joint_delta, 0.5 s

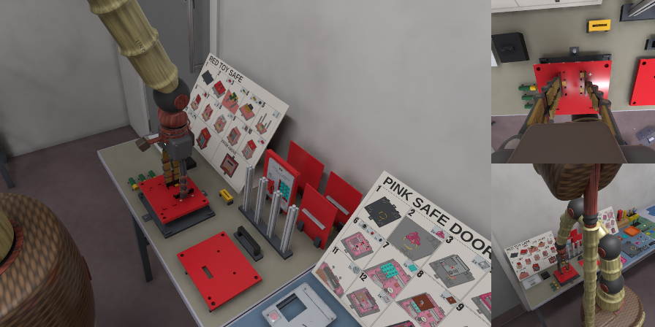R joints -8 11 37 106 2 26 7, 481 69 871, -1 1 -100, -1 -100 -1, 56. Torso joints 234. Base. Camera 207 -564 1514, 48 60 -63, 81 -58 7

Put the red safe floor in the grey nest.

R506515510494487481506491 B500500500
